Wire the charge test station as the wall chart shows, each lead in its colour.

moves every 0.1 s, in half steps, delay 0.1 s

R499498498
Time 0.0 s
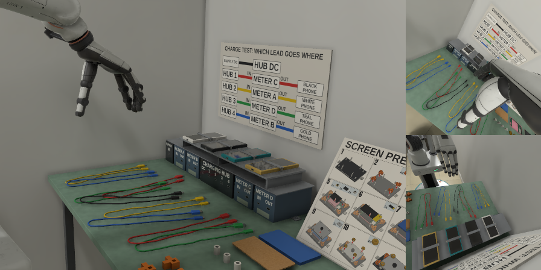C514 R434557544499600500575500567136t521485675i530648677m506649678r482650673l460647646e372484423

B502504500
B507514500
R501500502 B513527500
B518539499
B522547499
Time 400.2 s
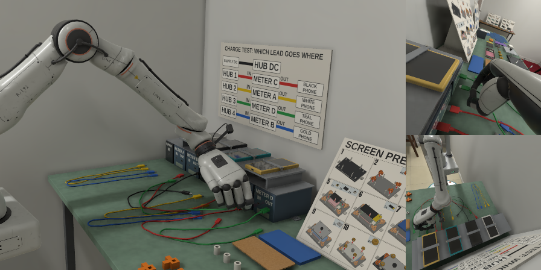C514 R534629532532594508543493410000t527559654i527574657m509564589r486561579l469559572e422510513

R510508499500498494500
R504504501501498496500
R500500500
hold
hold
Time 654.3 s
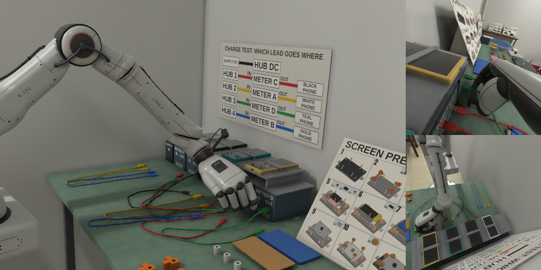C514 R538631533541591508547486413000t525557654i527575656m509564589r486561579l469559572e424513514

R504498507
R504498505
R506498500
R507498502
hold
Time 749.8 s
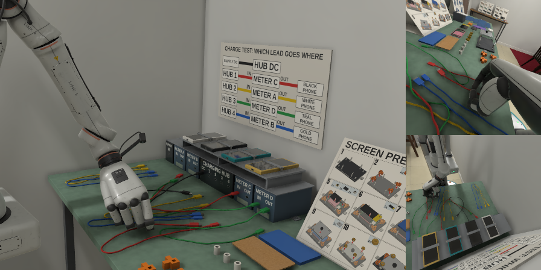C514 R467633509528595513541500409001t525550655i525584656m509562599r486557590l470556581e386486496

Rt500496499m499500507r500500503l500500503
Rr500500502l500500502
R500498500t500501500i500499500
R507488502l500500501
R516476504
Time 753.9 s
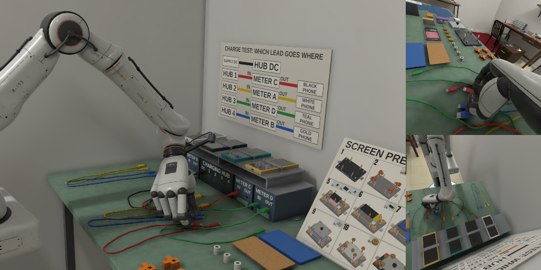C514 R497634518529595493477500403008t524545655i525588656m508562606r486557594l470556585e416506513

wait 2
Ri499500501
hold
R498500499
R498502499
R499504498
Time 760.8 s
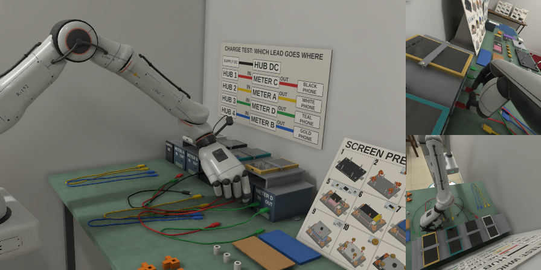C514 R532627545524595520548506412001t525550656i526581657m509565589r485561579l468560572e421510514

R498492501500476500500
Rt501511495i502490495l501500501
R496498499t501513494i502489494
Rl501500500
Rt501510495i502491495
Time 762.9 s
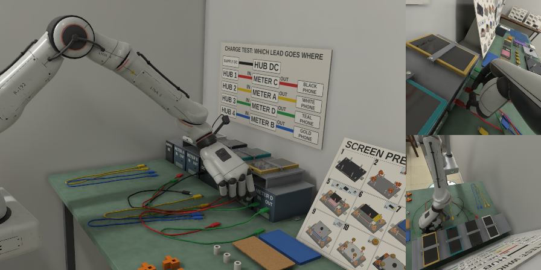C514 R533626546520595523561506421001t524550655i526581657m509565589r485561579l468560572e420508512

R506496507t502514493i502488493
R505496505t503516492i502486492
Rt504517491i503484491
Rt505519490i504482490
Rt505520489i504482489
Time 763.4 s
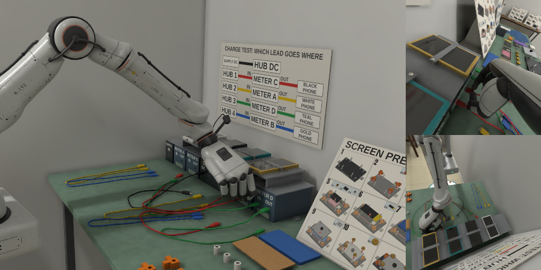C514 R533626547520595523561506421001t523551655i526581657m509565589r485561579l468560572e420509512

hold
Rt504518490i496481488
hold
hold
Rt508517490
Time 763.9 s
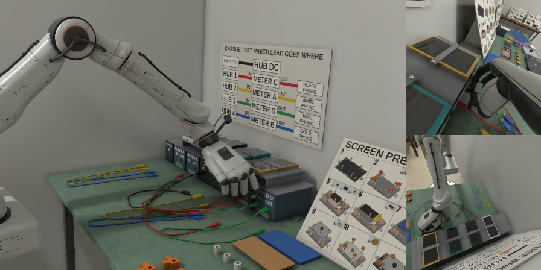C514 R534626547521595523561506421000t522553655i530582659m509565589r485561579l468560572e421509512

hold
hold
hold
hold
hold
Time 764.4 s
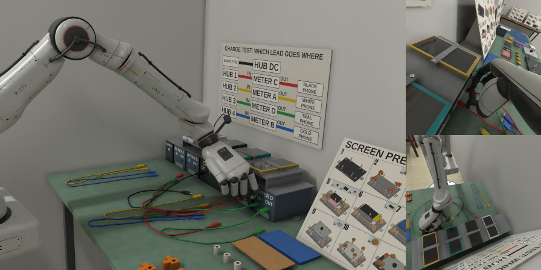C514 R534626547521595523561506421000t526552655i530582658m509565589r485561579l468560572e421509512

hold
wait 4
Rt504518491i500479487
hold
Rt504517491i500480487
R499500502t503513493i500485490m500500499
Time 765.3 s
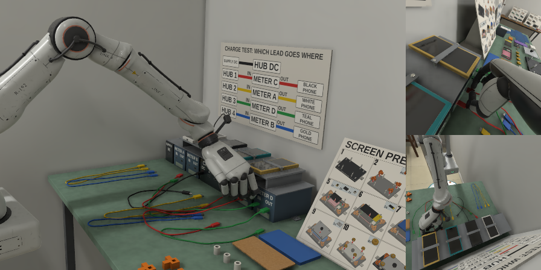C514 R534626547521595523561506421000t526552655i528582658m509565589r485561579l468560572e420509512

R498502507t502509496i498488493
R499502511500498500500t502511495i498487492
R500502506t502509496i502491495
Rt501511495i502489494
Rt501513494i502487493m500500501
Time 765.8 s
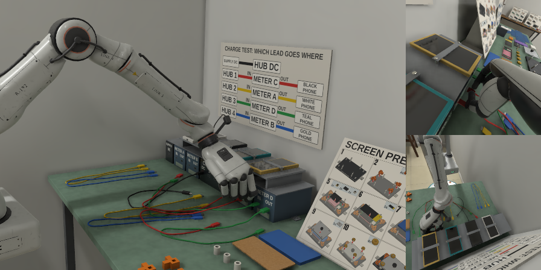C514 R534627548520595523561506421001t528551655i526582658m509565588r485561579l468560572e421510513

Rt501515493i503485492
Rt501516491i503483490
Rt502519490i504481488
hold
Rt501519490
hold
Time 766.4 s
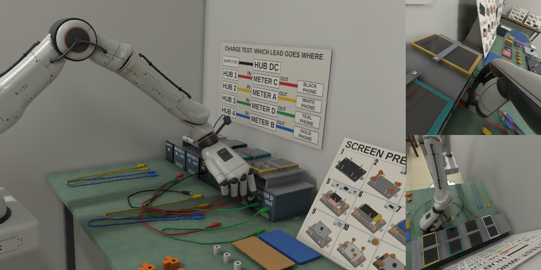C514 R534627548520595523561506421000t528552655i527582658m509565589r485561579l468560572e421510513

hold
R500494508497512497500
R501494510492522494500
R503494510492516494500i501480487
R505496509
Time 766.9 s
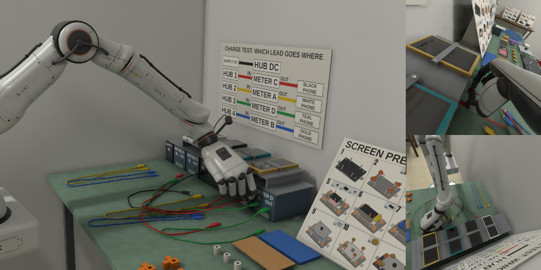C514 R534627548524595519554503416000t526552655i529582658m509565589r485561579l468560572e422512515

hold
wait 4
Rt505518490i499479487
hold
hold
R499496504t503510495i499487492
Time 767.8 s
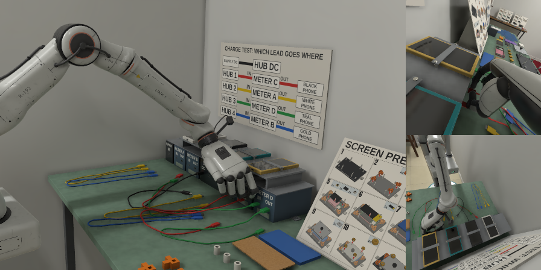C514 R534627548525595516551501414000t525552655i530582658m509565589r485561579l468560572e422513516

R499496502t500501500i499499500l500500501
Rt500499500i500501500l500500501
R496498501t500498500i501502500l501500500
R488500495499502498500t500497500i501502500l501500500
R480500489497506497500t500496500i501503500
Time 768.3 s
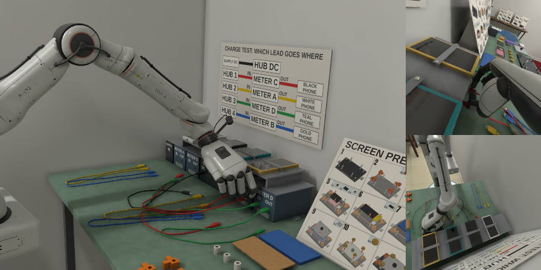C514 R534627549525595516552501415001t525551655i530583658m509565589r485561579l468560572e422512516

R480504489497506497500i498502499m500498507r500498506l501497504
R485508492497506497500i497501499m500497510r500498505l502495505
R492508494t500500499i497500499m500497511r500497510l501498505
Ri498500499m500500508r500499506l501499503
Ri498500499m500500506r500500505l501500503
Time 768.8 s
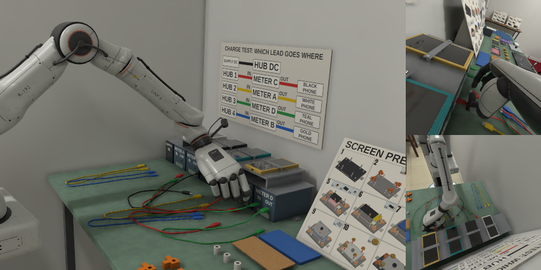C514 R531628547529595513548498412004t525548655i528585657m509561599r485559585l469556577e421512517

Rr500500503l500501505
Rm500500502r500500503l500501504
Rr500500503l501500502
R494494502t500499500i499501500r500499502l501500502
R472476510r500499502l501499502
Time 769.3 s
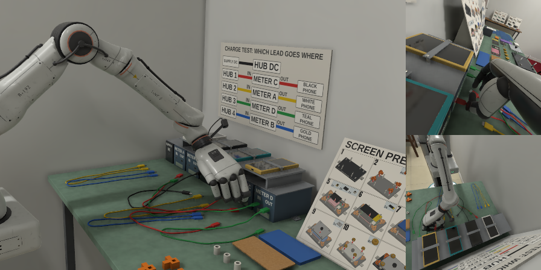C514 R531628547528595513548498412004t525548654i526586656m509562605r486558592l469556583e421512517

R445460520500502500500m500500501
R423464530500504500500
R410482536501506502500
R404494537501508502500
R403500538503508503500
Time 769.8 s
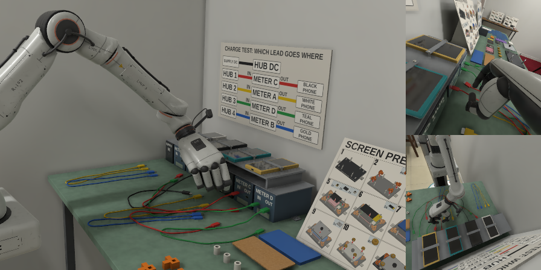C514 R513622554529595513545498411006t525547654i525587657m509562606r486557594l470555584e408503518

R410510534503506503500
R421520528501504504500
R436530524
R453532517501502502500
R475522507
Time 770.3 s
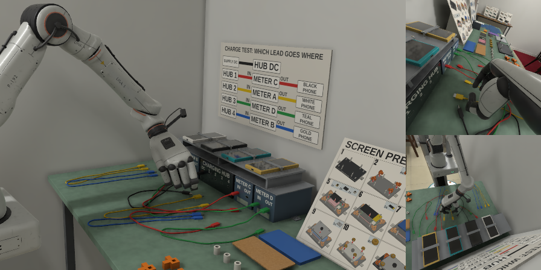C514 R493625562529595512541499409006t525547654i525587657m509562606r486557594l470555584e402502522

hold
hold
hold
R518510505
R534522511501500502500
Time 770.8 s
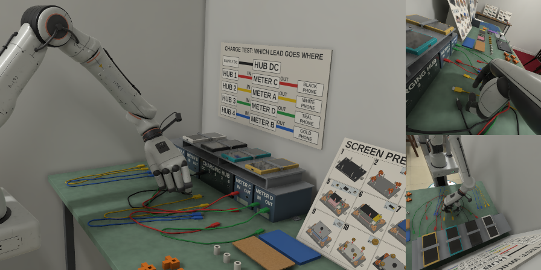C514 R490628563529595512540500409006t525547654i525587657m509562606r486557594l470555584e402502523

R532528510
R522522506
R509518502
R502516499
hold
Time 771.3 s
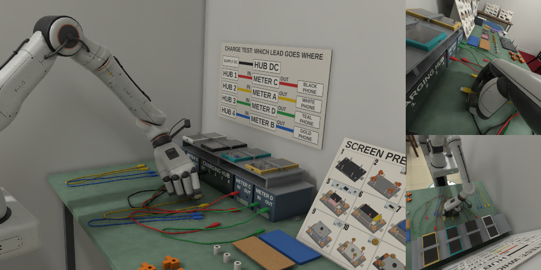C514 R497635565527595512540500408005t525547654i525587657m509562606r486557594l470555584e408508527

hold
R499508496t499498502
hold
Rt499497503
R495502495
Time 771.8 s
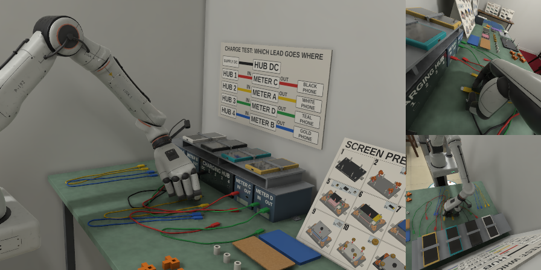C514 R497635566528595513541501409005t525548653i525587657m509562606r486557594l470555584e408508527

R483486492
R471472487498500499500
R464468481
R464480481t500501499
R478492489
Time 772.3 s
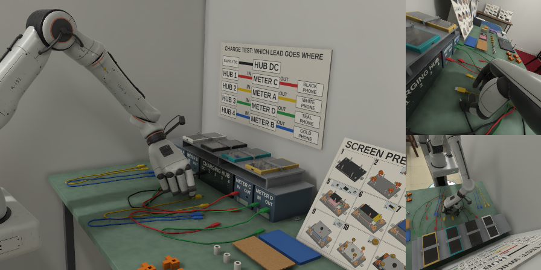C514 R491631563528595513541500409007t524546656i525587657m509562606r486557594l470555584e404504524

hold
hold
hold
R499498496t500499500i500501500
Rt500497500i500503500
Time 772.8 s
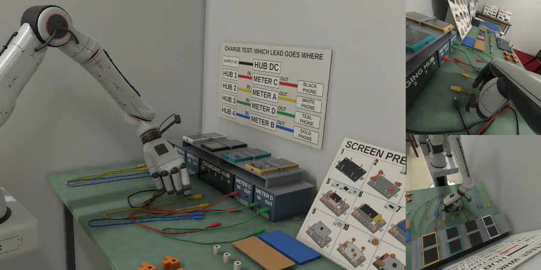C514 R489630562528595512541500409007t524546655i525587657m509562606r486557594l470555584e402502523

hold
hold
hold
R514504504
R531512514500496500500
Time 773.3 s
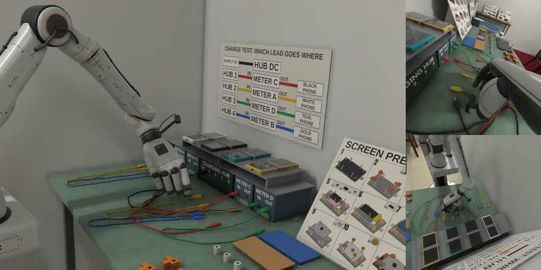C514 R490630562528595512541500409011t524543655i525590657m509562606r486557594l470555584e403503523

R536518517
R529518513502498499500
R516518506502498499500
R506516500
R499510498
